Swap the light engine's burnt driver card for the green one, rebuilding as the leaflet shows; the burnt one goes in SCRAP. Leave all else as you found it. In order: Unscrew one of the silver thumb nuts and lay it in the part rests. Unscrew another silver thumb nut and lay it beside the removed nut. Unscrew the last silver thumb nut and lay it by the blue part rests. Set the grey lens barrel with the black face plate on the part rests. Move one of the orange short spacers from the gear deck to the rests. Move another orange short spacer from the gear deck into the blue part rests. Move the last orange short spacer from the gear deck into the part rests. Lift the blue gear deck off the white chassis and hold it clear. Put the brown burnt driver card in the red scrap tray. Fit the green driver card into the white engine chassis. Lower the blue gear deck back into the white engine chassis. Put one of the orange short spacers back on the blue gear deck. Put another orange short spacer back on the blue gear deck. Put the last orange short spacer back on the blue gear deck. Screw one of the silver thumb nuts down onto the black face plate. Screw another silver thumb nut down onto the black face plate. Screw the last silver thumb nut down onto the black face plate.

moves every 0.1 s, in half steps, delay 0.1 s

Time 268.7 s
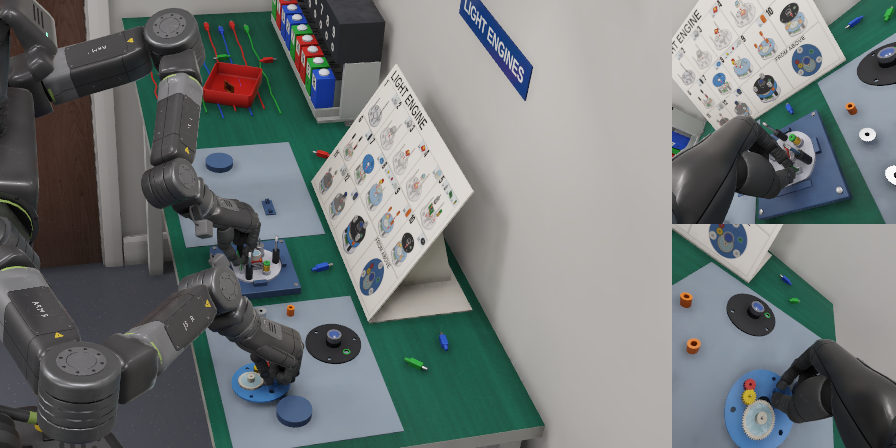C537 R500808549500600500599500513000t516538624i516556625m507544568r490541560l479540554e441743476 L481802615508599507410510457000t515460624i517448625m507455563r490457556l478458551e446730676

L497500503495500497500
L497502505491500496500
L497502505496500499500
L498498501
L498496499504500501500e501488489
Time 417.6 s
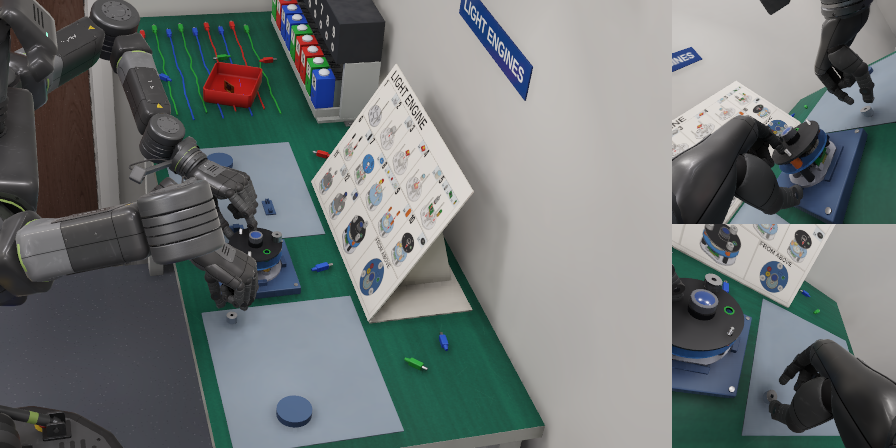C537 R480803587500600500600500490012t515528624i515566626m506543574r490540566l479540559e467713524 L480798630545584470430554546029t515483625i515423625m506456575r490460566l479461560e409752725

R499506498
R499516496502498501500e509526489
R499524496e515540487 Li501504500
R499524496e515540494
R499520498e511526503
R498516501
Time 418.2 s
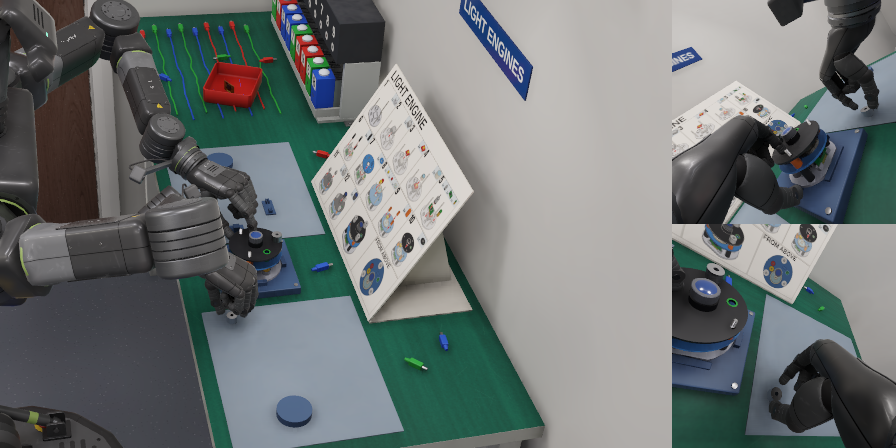C537 R480807587499600501600501491012t515528624i515566626m506543574r490540566l479540559e469718522 L480798630545584471430554546028t515483625i515423625m506456575r490460566l479461560e409752725

R498510501
hold
hold
hold
Rt500505500i500494500
hold
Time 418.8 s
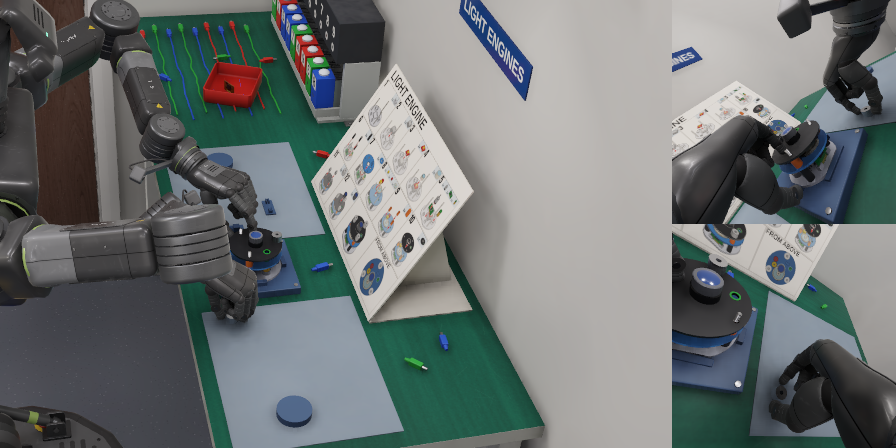C537 R480809587500600501600500491012t515528624i515566626m506543574r490540566l479540559e470721523 L480798630545584470430554546029t515483625i515423625m506456575r490460566l479461560e409752725

Ri500494500
Rt501500500
Rt501504499i501494498m500500499r500500499
Rt501509497i502491497m500500497r500500497l500500498 Li500504501
Rt501513496i502489496l501500497
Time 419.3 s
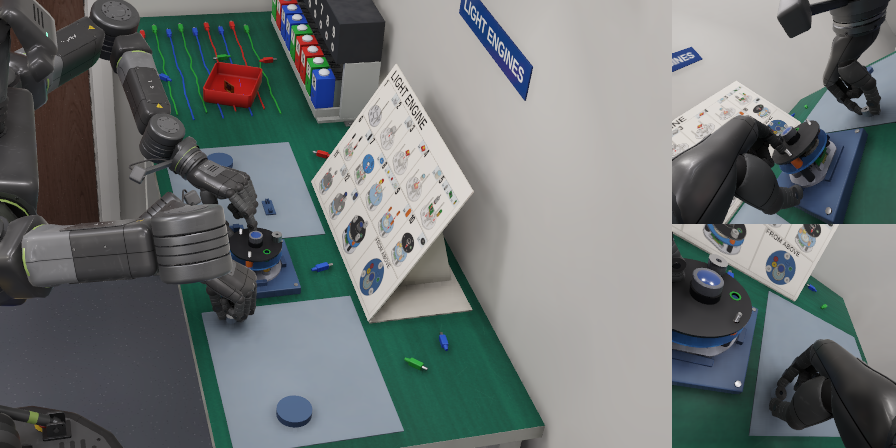C537 R480809587500600501600500491006t515531625i516560626m506544574r490540565l479540559e470721523 L480798630545584470430554546029t515483625i515423625m506456575r490460566l479461560e409752725

Rm500500497r500500497
R499494498m500500497r500500497l501501498
R499488498t501510497i501491497m500500497r500500497l500500498 Li501504499
R500476500499494498500t500506499i500495499m500500497r500500497l500500498
R499464504499484498500t500505499i500496499m500500497l500500498 Li501503499
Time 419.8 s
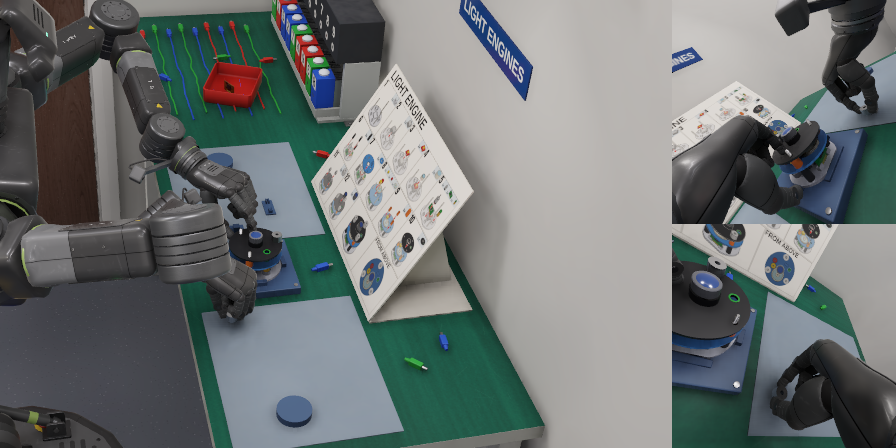C537 R480808587500600501600500491005t515532624i516560625m506544569r490540561l479540555e470720522 L480798630545584470430554546028t515483625i515423626m506456575r490460566l479461560e409752726

R501454512500472500500r500501499
R504450522500466500500l500501499
R506448529500462500500r500502500e477474477
R508446535500460500500e478472479
R508446535500460500500
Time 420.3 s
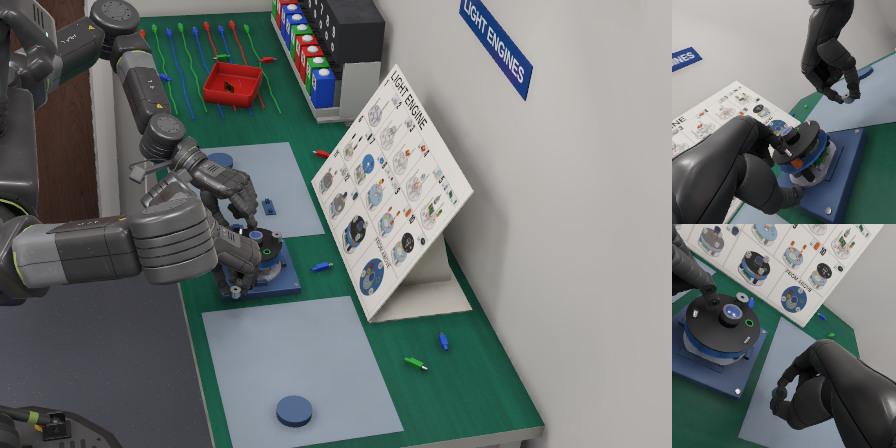C537 R481797592500600500598500518005t515532624i515561626m506544566r490542559l479541553e465715516 L480798630545584470430554546029t515483625i515423625m506456575r490460566l479461560e409752725

R507448533502460501500
R508454535502460501500
R509464541502460499500
R509478549499462498500 Li500504500
R511490553500462500500e512500528
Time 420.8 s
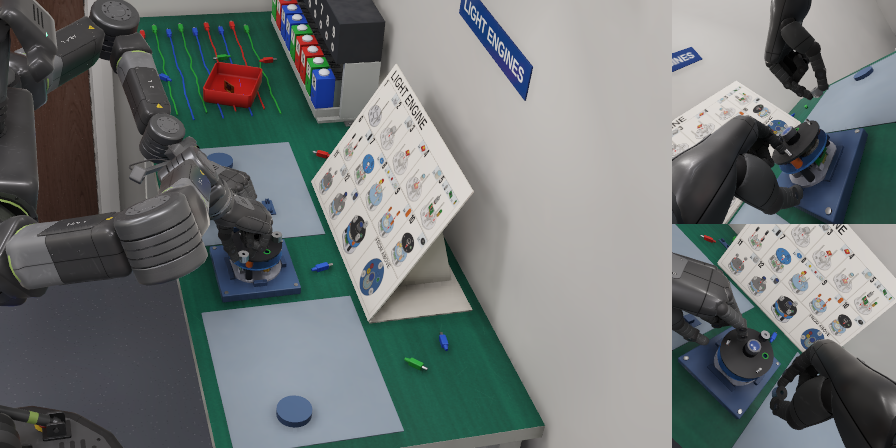C537 R483786602500600501587500550005t515532624i515561626m506544566r490542559l479541553e462712513 L480798630545584471430554546029t515483625i515423625m506456575r490460566l479461560e409752725

R509496549500466500500e513502525
R508498537502474499500i501494498l500500501e510502520
R504498524502484499500t501506499i501493498e510508512
Rr499500499l501500500e504504507
Rt501507498i501494498l500500499
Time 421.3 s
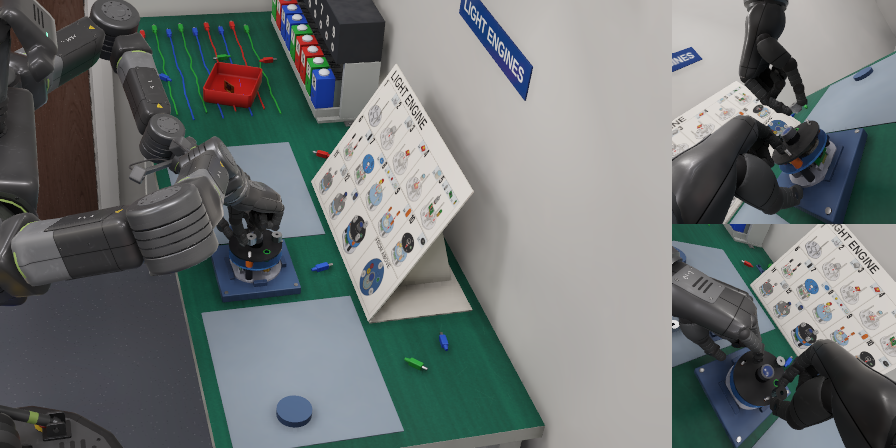C537 R486785612499600501573500568005t515532624i516560625m506544566r490542559l478541554e464712519 L480798630545584470430554546029t515483625i515423625m506456575r490460566l479461560e409752725

Rt501506499i501495499
hold
Rr500500501l501500501
Rt500505498
R498500499
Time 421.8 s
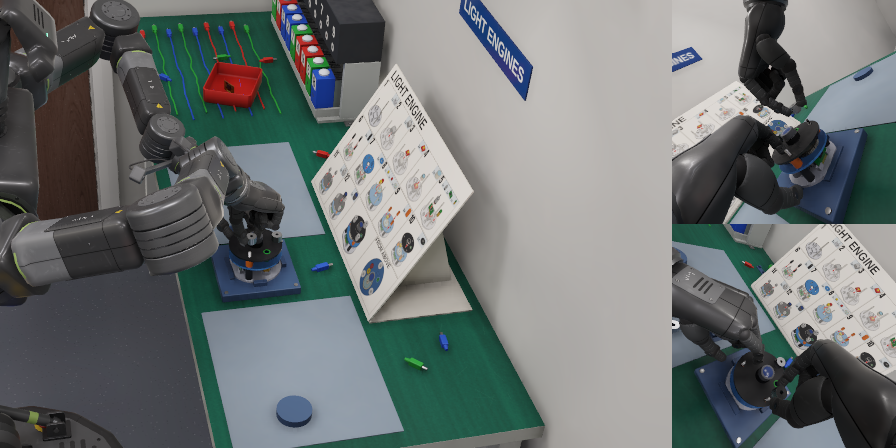C537 R486785611499600501573500568005t515532625i516561626m506544566r490542559l478541554e464712519 L480798630545584470430554546029t515483625i515423625m506456575r490460566l479461560e409752725

R497500497
hold
R499498498 Li501505499
hold
hold
R498504499
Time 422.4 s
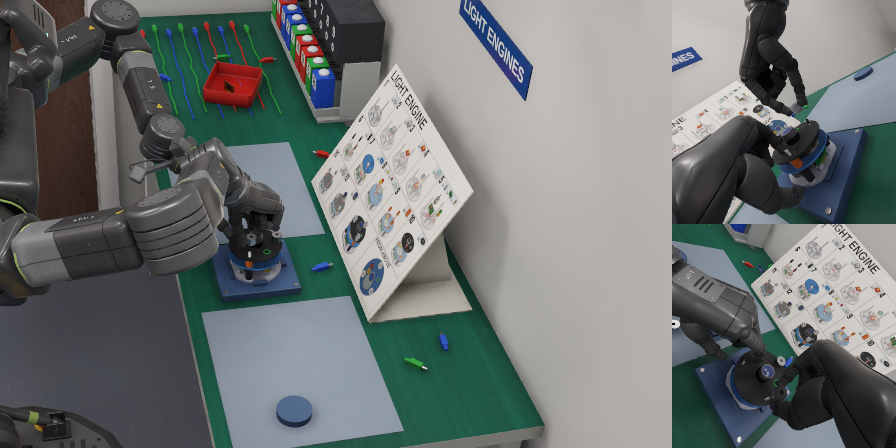C537 R486785611499600501573500568005t515532624i516560626m506544566r490542560l479541554e464712519 L480798630545584470430554546029t515483625i515423625m506456575r490460566l479461560e409752725

R496510499499500498500
R496514499501500496500 Li501505500
R496514499
R496514499
R498512499
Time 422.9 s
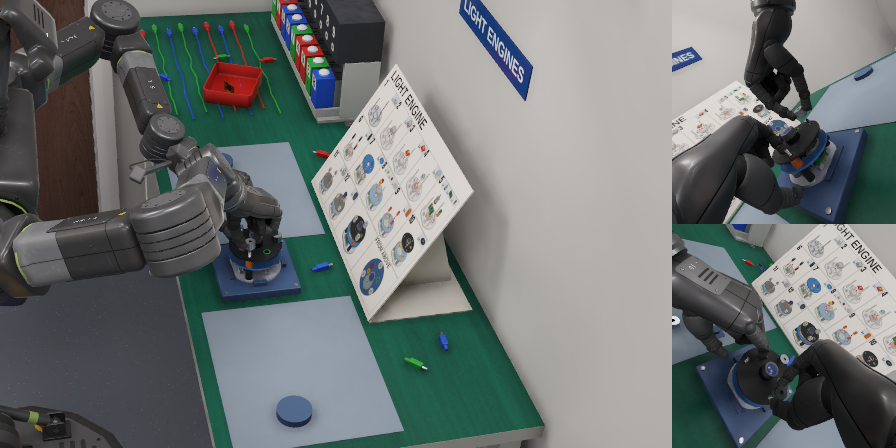C537 R485788611501600501573498568005t515532624i516560626m506544566r490542560l479541554e465713519 L480798630545584470430554546029t515483625i515423625m506456575r490460566l479461560e409752725

R499510498
R499508498
hold
Li500505500
hold
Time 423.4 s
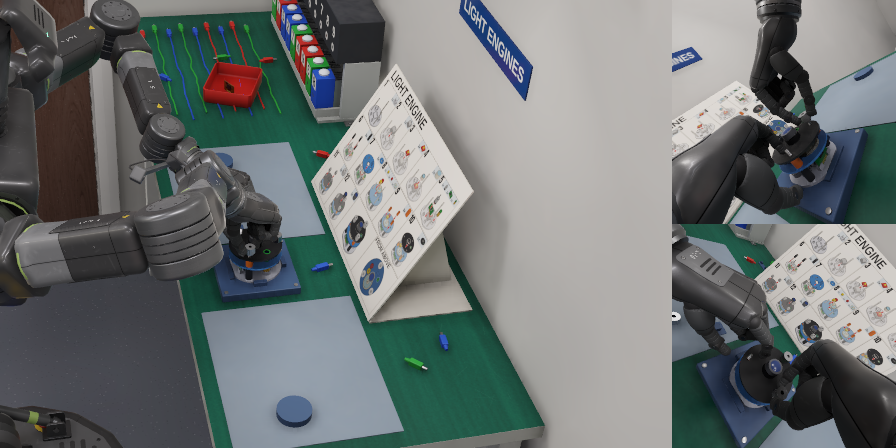C537 R485791611501600501573498568005t515532624i516560626m506544566r490542560l479541554e466715519 L480798630545584470430554546028t515483625i515423625m506456575r490460566l479461560e409752725

hold
R498504499
R498506501501500498500
R498506499t501505499m500500501
hold
Li501505500
hold
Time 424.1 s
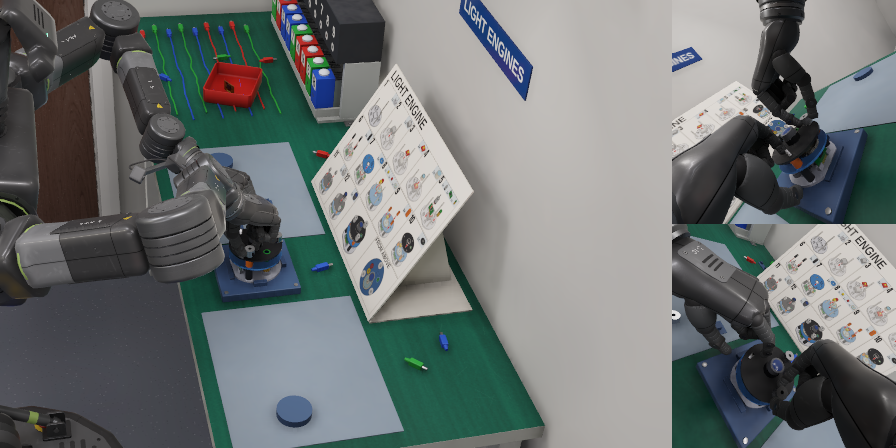C537 R485792611502600502573497568005t515532624i516560626m506544567r490542560l479541554e467716519 L480798630545584470430554546028t515483625i515423626m506456575r490460566l479461560e409752725

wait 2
R498498501500506500500
R498500501501544502500e514508529
R498500499501584502500
R498500499502608501500t502505499i500494498
R500498500502614499500t502506499i500492498m500500499r500500499l500500499e511480615
R498498499502618501500t502507498i501491497m500501498r500500498
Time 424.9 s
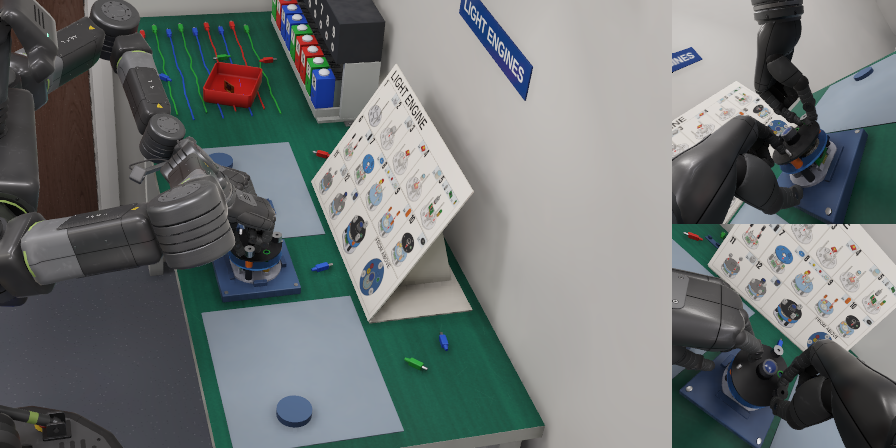C537 R485792611502600502596498528005t515533624i516561626m506544567r490542560l479541554e470716529 L480798630545584470430554546028t515483625i515423626m506456575r490460566l479461560e409752726

R498498499502618501500t502508498i502490497m500500497r500501498l500500498e502494612 Li500505499
R498500499501616502500t502510497i502490496m500501497r500501498l500501498
R498498499501614502500t502511497i502489496r500501498e495504588
R498498499502616501500i501489496e494508576
R498498501502606501500t501510497
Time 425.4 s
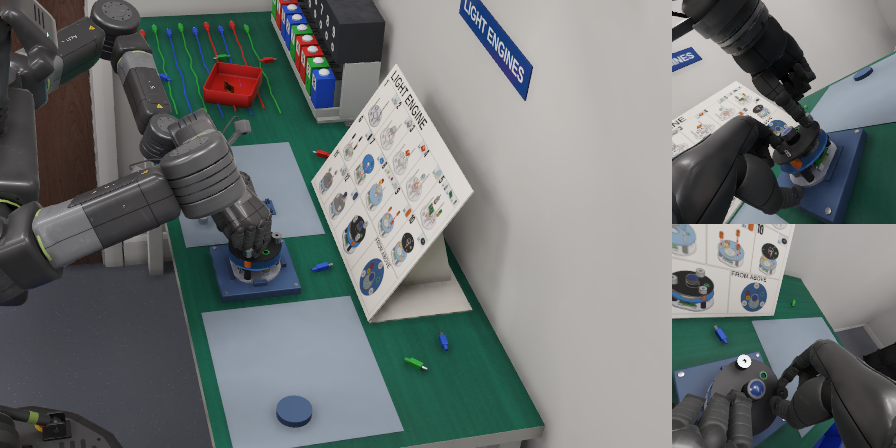C537 R485792611502600502575499434004t516533624i516560625m506545564r490543557l478542552e470715555 L480798630545584470430554546029t515483625i515423625m506456575r490460566l479461560e409752725

R498498499501572502500
hold
R498498499
R498498499502500499500
hold
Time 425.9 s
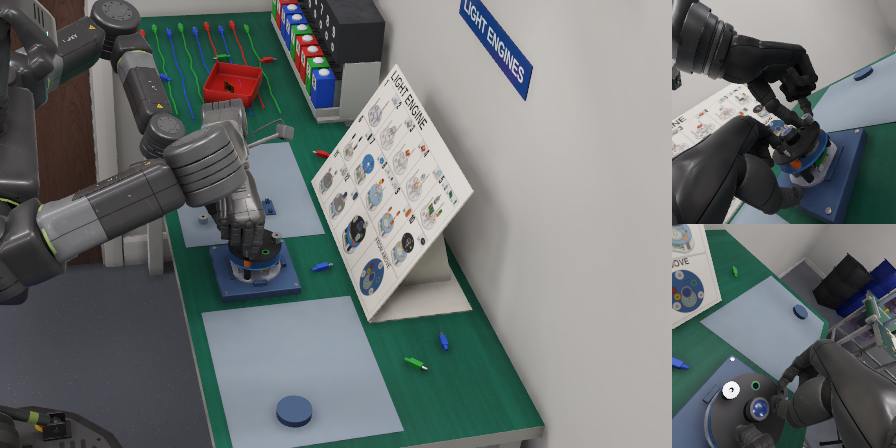C537 R485792611502600501533500406004t516533624i516560625m506545563r490543556l478542551e470717563 L480798630545584470430554546028t515483625i515423625m506456575r490460566l479461560e409752725

Li501505500
hold
Rt500505499i501494499
Rt500499500i500499500
R498498501500476500500i500501500
R499498498500440500500t500498500i500501499e496482478
R499498498500412500500t500498500i500501499
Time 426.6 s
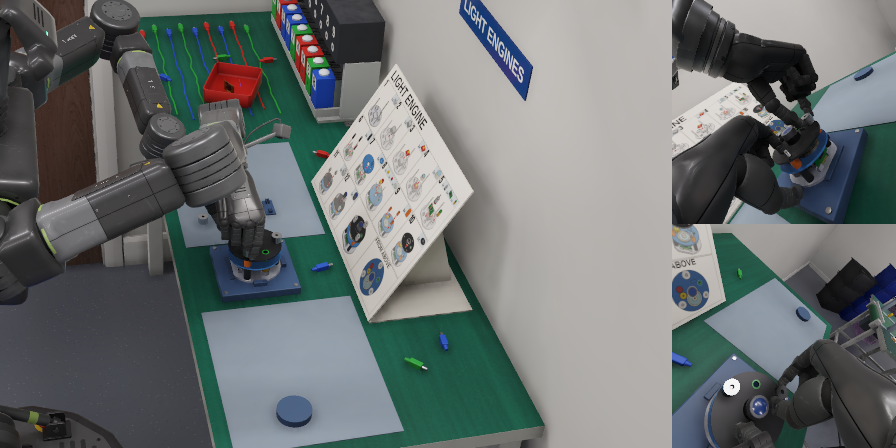C537 R485792611502600501541500409007t516532624i515563626m506545563r490543556l478542551e470717562 L480798631545584470430554546029t515483625i515423625m506456575r490460566l479461560e409752725

R499498498499400498500t500497500i500502500
R499498498498398499500e499484436
R499498498498400499500m500500502r500499501l500499501 Li501506500
R499498498499402498500t500499500i500501500m500501504r500498504l500500503
R499496498499400498500t499499500m500499506l500499504e497500407
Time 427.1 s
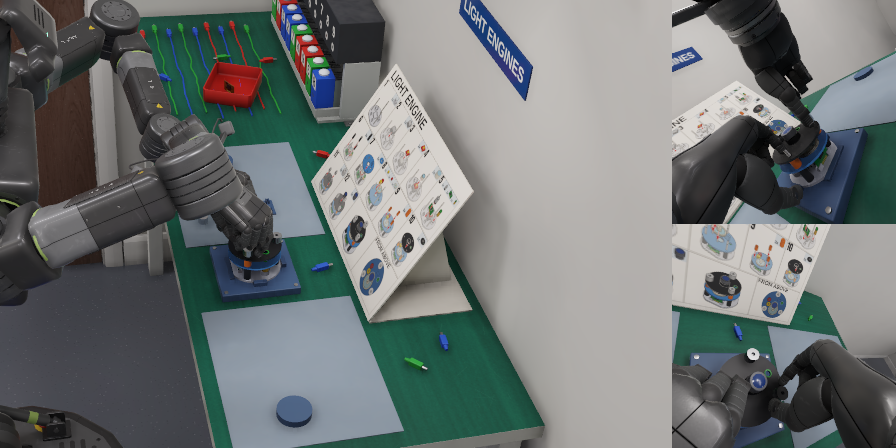C537 R485792612502600501596499471011t516529624i515565626m506545564r490542557l478541552e470713549 L480798631545584470430554546029t515483625i515423626m506456575r490460566l479461560e409752725

R499498496499402498500m500499503r500497504 Li501506499
R499498496498400499500m500498505r500499505l501498504
R499500496498400499500e490524403
R499498498499400498500m500500505r500501503l501499503
R499496498501422498500m500500502r500500502
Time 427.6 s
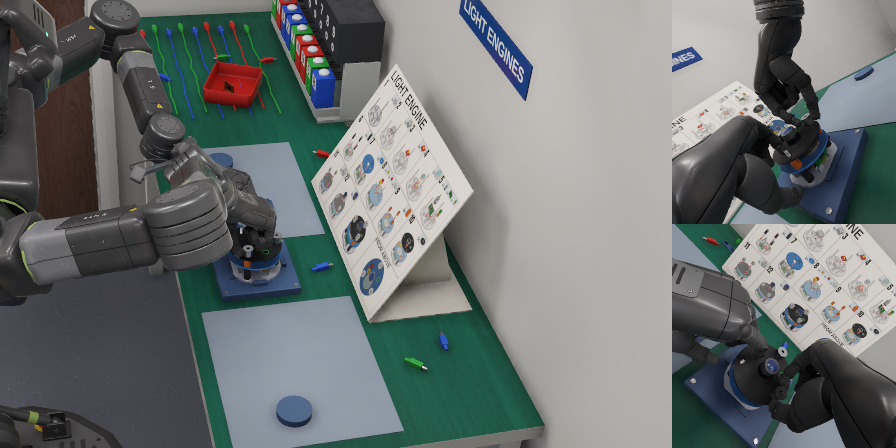C537 R485792611502600501584498554011t515528624i516566626m507543572r490540564l478539558e469716525 L480798630545584470430554546028t515483625i515423625m506456575r490460566l479461560e409752725

R499498498501460498500m500500502
R500498500500486500500r500500501l500500501 Li500505500
hold
hold
R499498498500502500500t500502500i500497500
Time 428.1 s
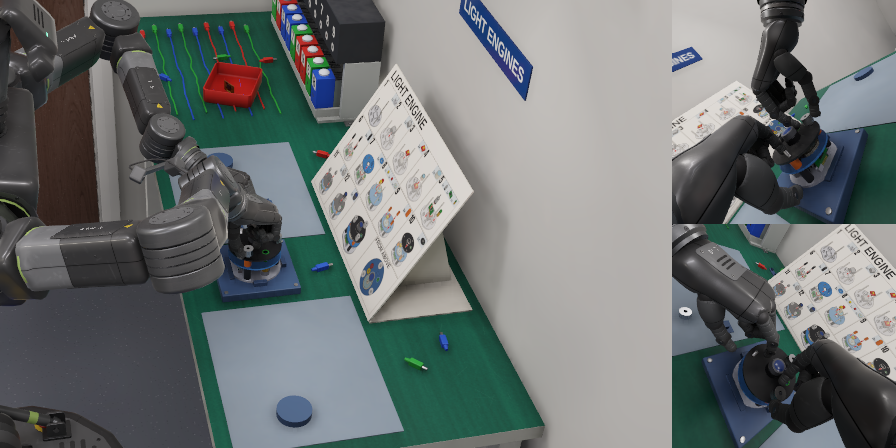C537 R485792611502600502566497575011t515528624i516565626m507543574r490540566l478539560e467718517 L480798630545584470430554546028t515483625i515423625m506456575r490460566l479461560e409752725

R499498496t500504500i500495500
Rt500504500i500494500
Rt500499500i501494500
R499500498t499500500i500497500
R499500498500508500500t500505499i501495498 Li501505499
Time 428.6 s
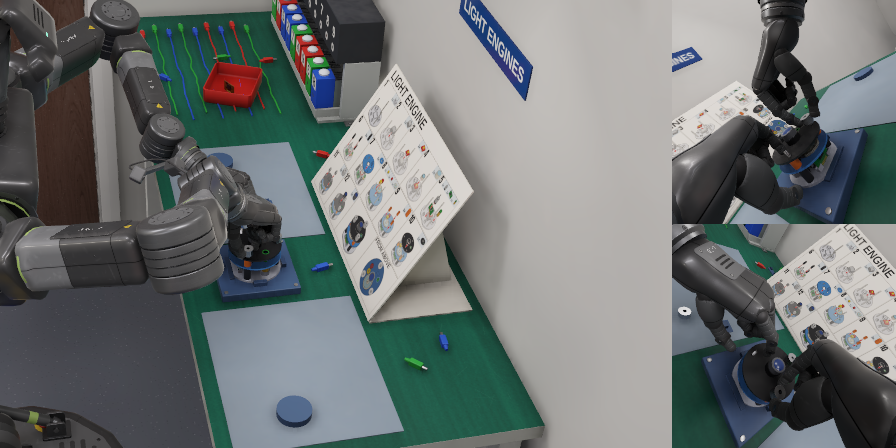C537 R485792611503600502567497574007t515530624i516560626m507543574r490540566l478539560e467718517 L480798630545584470430554546028t515483625i515423625m506456575r490460566l479461560e409752725

R498500499501540502500t500510498i501491497m500500497r500500497l501500497e506490529
R498500499501576502500t501512497i502488496
R498498501502598501500m500500497r500500497e513474586 Li501505500
R498498501502604501500t502511497i502488496m500500497r500500497l501501498
R498498501502602501500m500500497l501501498e506476604
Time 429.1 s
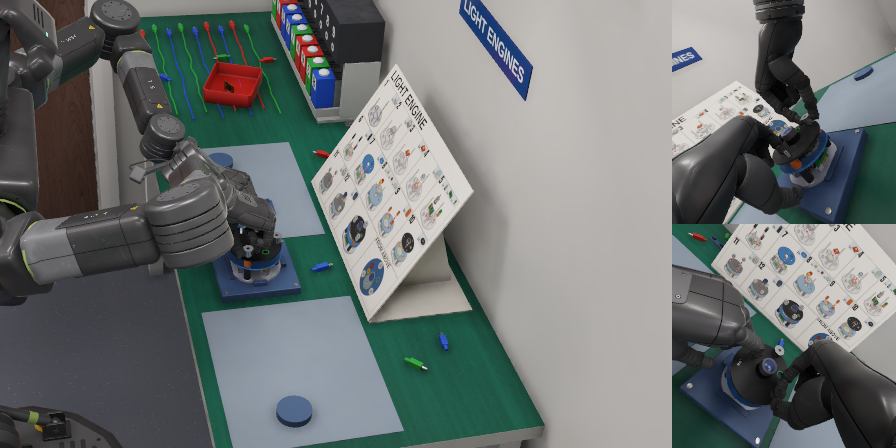C537 R485792611502600502595498531005t514531624i516559626m507543571r490540563l479539557e469716526 L480798630545584470430554546028t515483625i515423625m506456575r490460566l479461560e409752725

R498498501502602499500t504512497m500500497r500500497l500500498
R498498501502604499500m500500497r500500497l500500498
R498498501502604501500e502506589 Li501505500
R498498501503604503500m500500497r500501497l500501498
R498498501503602503500
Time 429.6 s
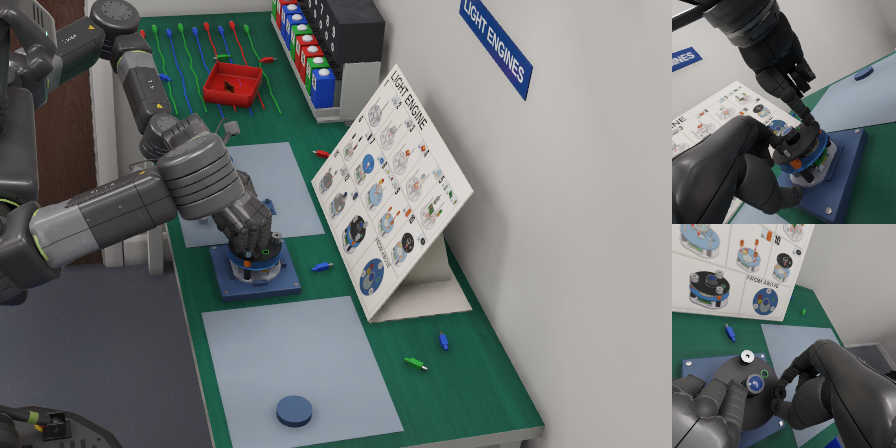C537 R485792611503600502584499446005t513531624i516559626m507543567r490540559l479540553e470713550 L480798630545584471430554546028t515483625i515423625m506456575r490460566l479461560e409752725

R500500500503604503500e500520560
R500500500502598501500t505512496i501489496m500501498r500501499l500501498
R501498502501564502500
R499498502501528502500
Rt505510497m500501499r499502499 Li501506499
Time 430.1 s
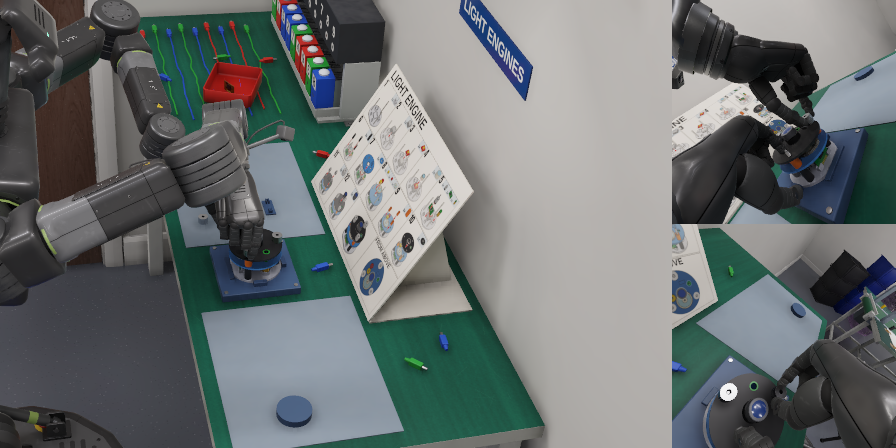C537 R485792611503600500529500404005t514533624i516560626m507544563r490541556l478542551e470718563 L480798631545584470430554546029t515483625i515423626m506456575r490460566l479461560e409752725

hold
R500498500
Rt501505499i501494499
Rt499500500i500501500r501499500
R500498500502478499500t499499500
R500498500502442499500t500498500i500501500
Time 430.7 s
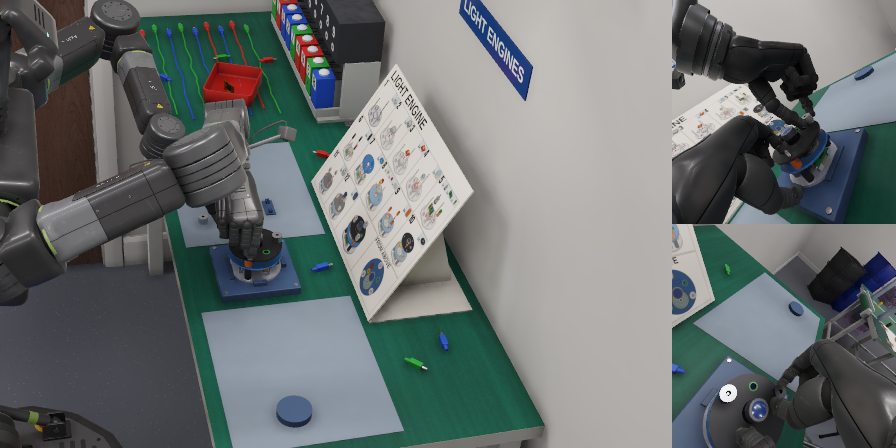C537 R485792611502600501528500404006t515532624i515561626m507545563r490543556l478542551e470718563 L480798631545584471430554546029t515483625i515423625m506456575r490460566l479461560e409752725

R499498498500414500500t500498500i500501500
R499498498498402499500t500497500i500502500e499480451
R499498496498402499500t500498500i499502499
R499498496498402499500t500499500i499503499m500500502r500499502l500499501e497482430
R499498496498402499500m500498504r499499504l500499503
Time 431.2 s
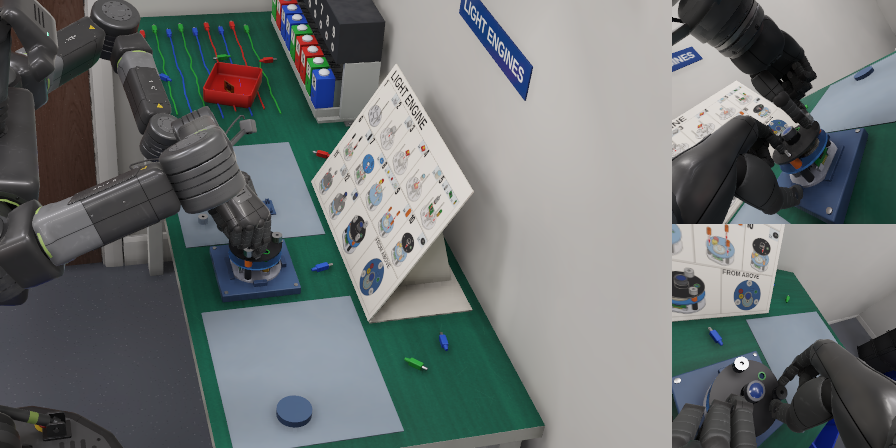C537 R485792611502600501582499442011t515529624i515564626m507545563r491542556l478542550e470714553 L480798631545584470430554546029t515483625i515423625m506456575r490460566l479461560e409752725

R499498498498400499500i500501500m500498508r499499507l501498506
R498498499499400498500t500499500m499499504e498512403 Li500506500
R498498499499402498500r500500504l500499502
R499498496499402498500m500500502r500500502l500500502e489520399
R499500496498402499500m500500502r500500502
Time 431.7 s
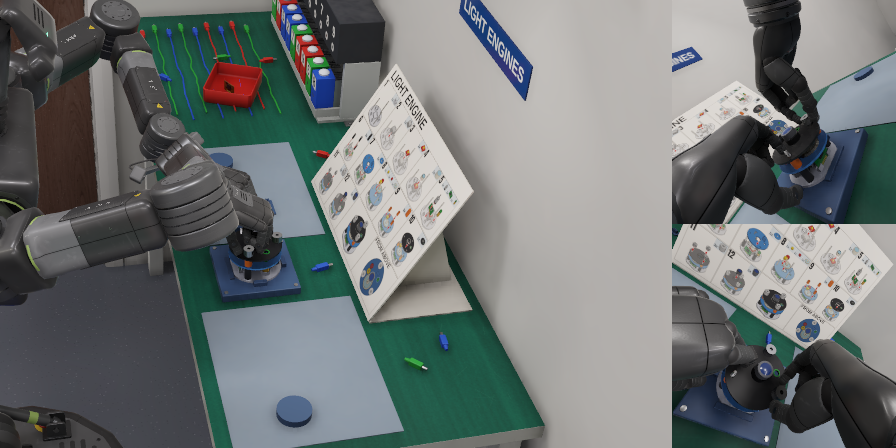C537 R485792611502600501597497524012t514528624i515566625m506543569r490541563l479539556e470715531 L480798630545584470430554546028t515483625i515423625m506456575r490460566l479461560e409752725

R499498498499422498500m500500502r500500502
R502498499500458500500m500500502l500500502
Rm500500502
Rm500500502
Rm500500502l501500501 Li501506500
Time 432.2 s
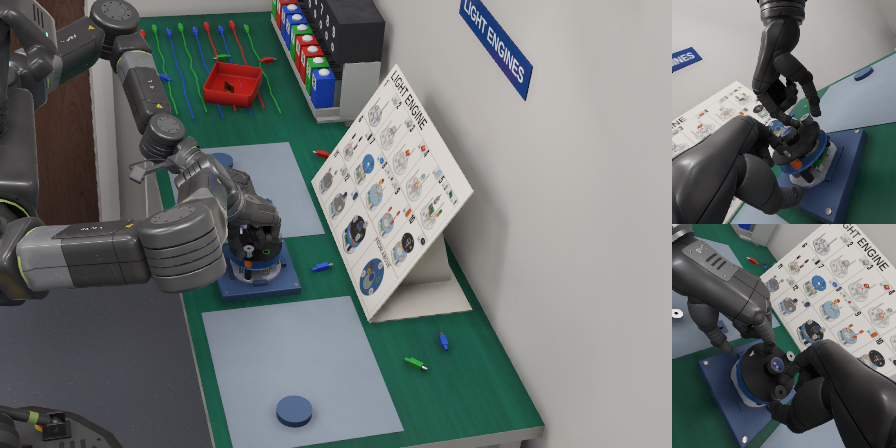C537 R485792611502600501572497570012t514528624i515566625m506543572r490541566l478539559e468719518 L480798630545584470430554546028t515483625i515424626m506456575r490460566l479461560e409752725

Rt500502500i500497500
Rt500504500i500495500
R499498498i500495500m500501501
Rt501504500i501495500 Li502505499
Rt501499500i501495500
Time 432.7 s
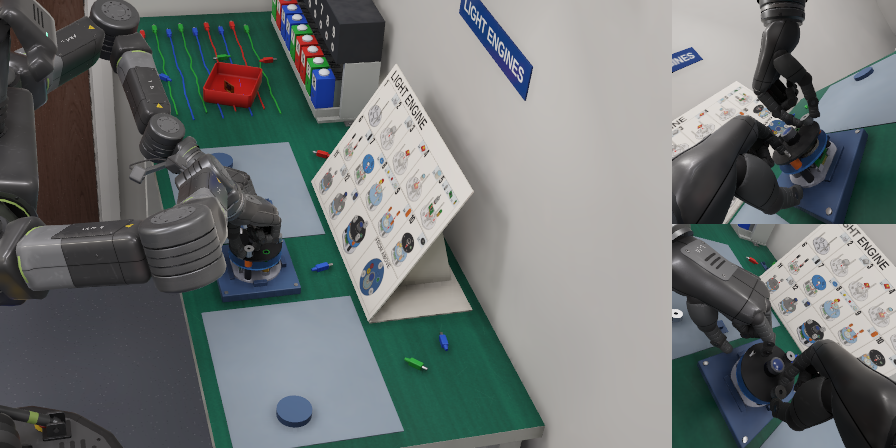C537 R485792611502600501572498569007t515531624i515562626m507543574r490541566l479539560e468719518 L480798630545584470430554546028t515483625i515424626m506456575r490460566l479461560e409752725

Rt500501500i500498499
R498500499500508500500t500505499i500494498m500500499r500500499l500500499 Li501505499
R498500499500546500500t500511497i501491496m500500497r500500497l500500497e516510527
R498500499502588501500t501511497i502489497
R498498499502612501500t502511497m500500497r500500497l501500497e521486598 Li500505500
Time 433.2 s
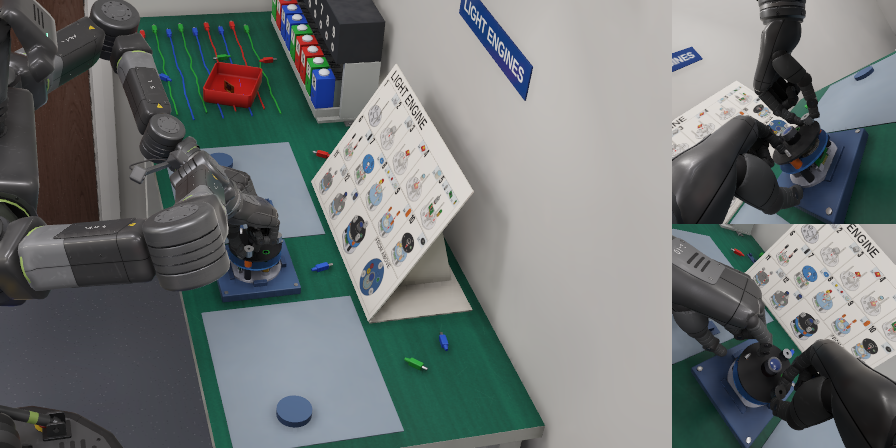C537 R485792611502600501584498554005t514532624i516560625m507544572r490541564l479539558e469719520 L480798630545584471430554546028t515483625i516423625m506456575r490460566l479461560e409752725

R498498501502616501500i502489497m500500497r500500497l501501498
R498498501502618499500m500500497l501501498e508484620
R498498501502620501500m500500497r500500497l500500498e499484616
R500498500502620501500
R500498500502618501500m500500497r500501497l500500498e496506590
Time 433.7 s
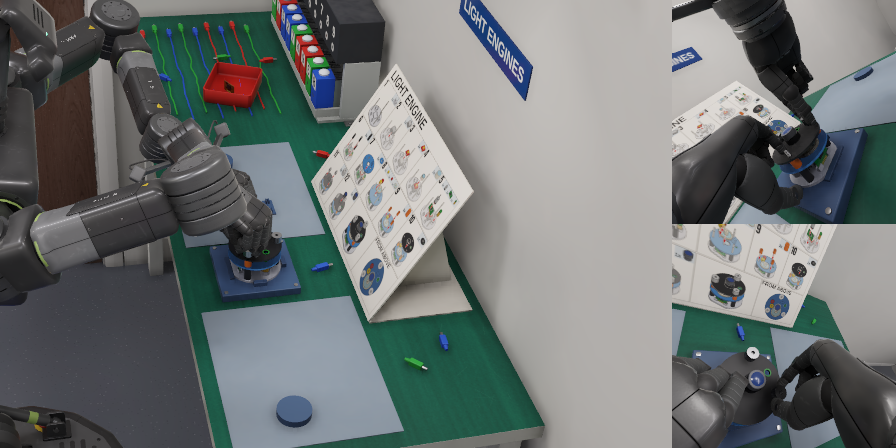C537 R485792611502600502591499458005t514532624i516559626m507544568r490540560l479540554e472716545 L480798630545584470430554546028t515483625i515423625m506456575r490460566l479461560e409752725

R498498501501620502500
R498498501501612504500t504511497m500500497r500501498l500501498e494510562
R498498501502574501500
R500498500502532499500m500501497r500501498
hold
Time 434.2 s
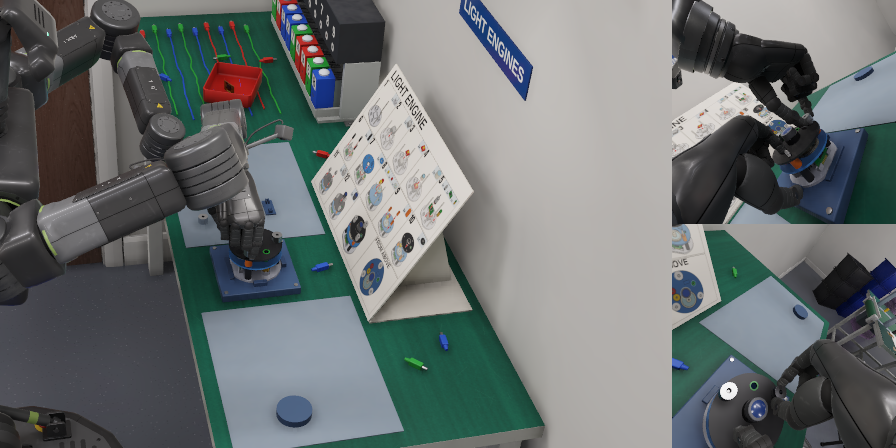C537 R485792611503600501531500405005t514532624i516560626m507544564r490541557l478541552e471718562 L480798631545584470430554546028t515483625i515423625m506456575r490460566l479461560e409752725

R500498500r499501499l500501499
hold
Rt502505498i501494498
Rt500499500i500499500r501500500l500499501
R500498500501476502500i500501500
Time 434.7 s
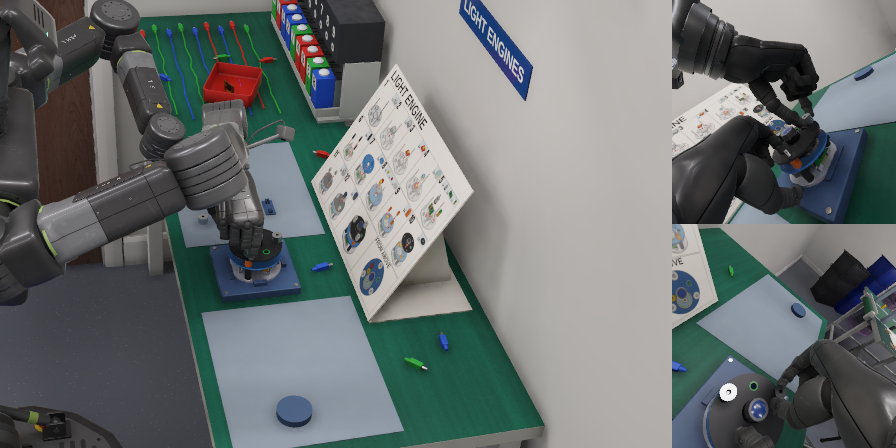C537 R485792611503600501530500405006t514532624i516560626m507545563r490542556l478542551e471718562 L480798631545584470430554546029t515483625i515423625m506456575r490460566l479461560e409752725

R499498498500432500500t500498500i500501500
R499498498498398499500t500498500i500501499e497474451
R499496496498382499500t500497500i500502499
R499498498498380499500t500497500i499503500e498480418
R499498496498380499500t500499500i499504500m500499503r500499502l501500501
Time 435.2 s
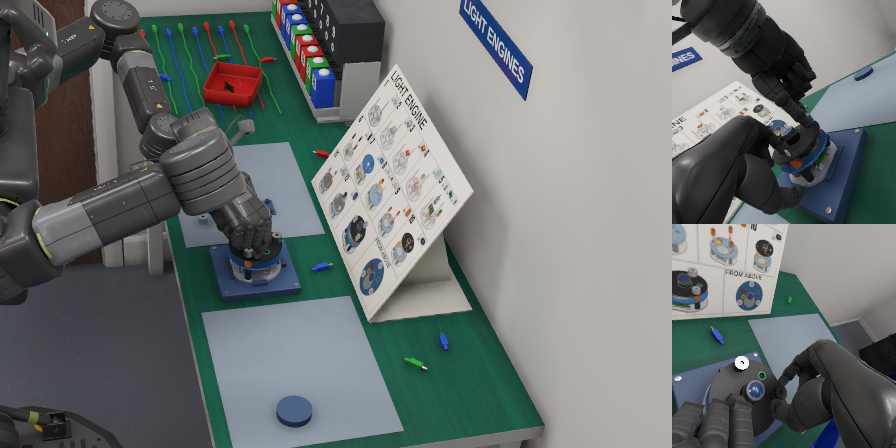C537 R485792611502600501585499447010t514529624i516563625m507545562r491542556l478541552e470715554 L480798631545584470430554546029t515483625i515423625m506456575r490460566l479461560e409752725

R498498499498384499500t501500500m500499507r499499504l501499504e498502395
R498498499498384499500i500501500m500499507r500497504l501499503 Li501506500
R499498498499384498500m500500503r499499506e489522385
R499498496499388498500i500499500m499500502l501499503
R501498496499406498500m499500502
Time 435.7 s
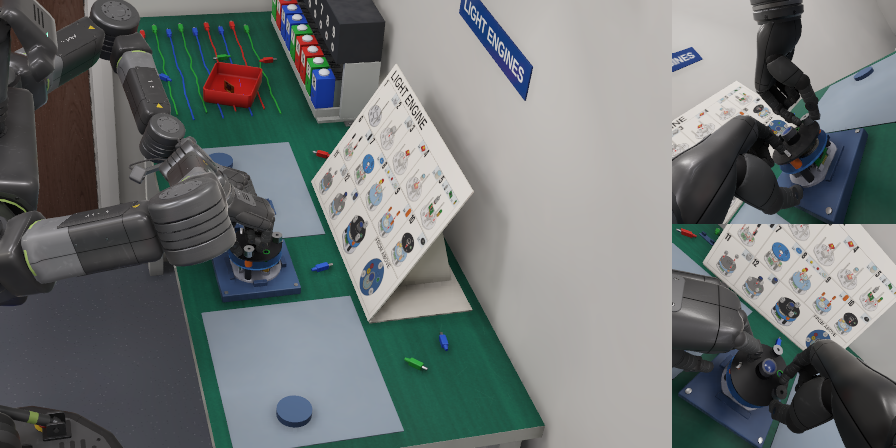C537 R485792611502600501590498543012t515528624i515567626m507544569r490540562l479540555e470716528 L480798631545584470430554546028t515483625i515423626m506456575r490460566l479461560e409752725

R501498498499446498500r500500502
Rm500500502r500500502l500500502 Li501505499
Rm500500502r500500502
Rm500500502
Ri500498500m500500503l500500501
